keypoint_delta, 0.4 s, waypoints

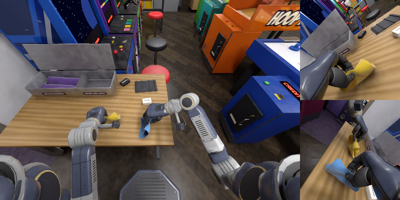R 3 547 282, -22 98 2, -97 -22 10, 0, tips 17 43 122, 20 59 125, 4 57 125, -12 53 122, -27 55 109. L -240 545 298, -5 97 25, 21 25 -94, 0, tips 16 -43 122, 21 -59 125, 4 -57 124, -13 -54 122, -28 -56 109. Base. Head 0 52. Camera 643, 0 79 61, 100 0 0

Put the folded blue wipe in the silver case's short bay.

R522419512482494523495494533t501517492i500487495m501495498r500500500l500500500 L519427526500495523505495514t501485493i499513495m500504498r500500500l500500500 B500500500
